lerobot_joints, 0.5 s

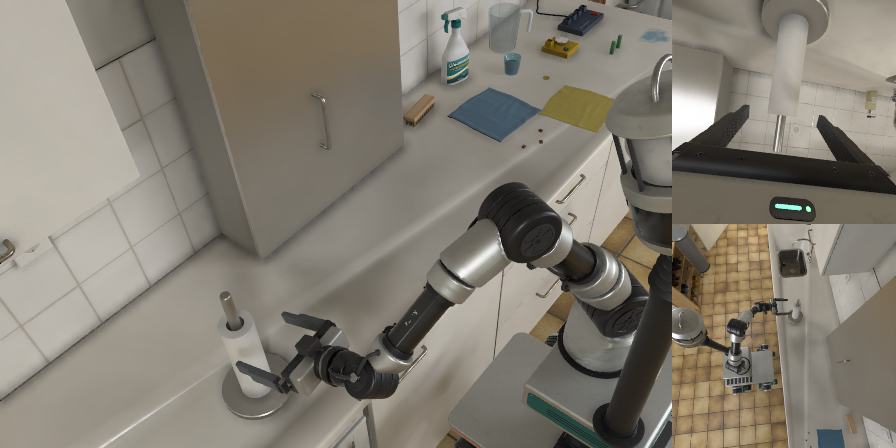R joints -59 32 7 104 -100 57 132, 489 471 1161, 94 10 -34, -11 99 0, 126. Torso joints 259. Camera -190 835 2177, 54 -47 -70, -73 -67 -11
{"j1.pos": -58.7, "j2.pos": 31.9, "j3.pos": 7.1, "j4.pos": 103.7, "j5.pos": -100.3, "j6.pos": 56.6, "j7.pos": 131.9, "grip.pos": 99, "t1.pos": 258.5}

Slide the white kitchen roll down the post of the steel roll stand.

{"j1.pos": -60.4, "j2.pos": 29.5, "j3.pos": 8.2, "j4.pos": 106.2, "j5.pos": -98.3, "j6.pos": 58.9, "j7.pos": 131.8, "grip.pos": 100, "t1.pos": 258.5}
